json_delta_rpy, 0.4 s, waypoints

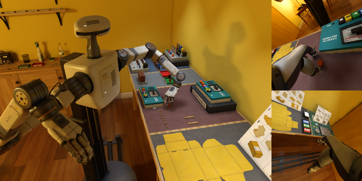R 326 -502 422, 0 0 -100, 100 0 0, 96, tips 15 -12 123, 21 106 124, 4 106 125, -13 107 122, -28 104 102. L 339 466 35, 0 0 -100, 43 90 0, 33, tips 15 -23 125, 23 -71 125, 6 -71 125, -10 -40 66, -22 -39 59. Base. Camera 731 -831 891, -41 78 -48, 90 44 -5

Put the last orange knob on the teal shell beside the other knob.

{"right": {"position": {"x": 0.1, "y": 0.1, "z": -0.1}}, "left": {"position": {"x": 0.0, "y": -0.3, "z": -17.3}, "thumb": {"thumb_x": -0.1, "thumb_y": -0.2, "thumb_z": 0.0}, "index": {"index_x": 0.0, "index_y": -0.1, "index_z": 0.0}, "middle": {"middle_x": 0.0, "middle_y": -0.1, "middle_z": 0.0}, "ring": {"ring_x": -0.1, "ring_y": -0.3, "ring_z": -0.5}, "little": {"little_x": -0.1, "little_y": -0.2, "little_z": 0.0}}}
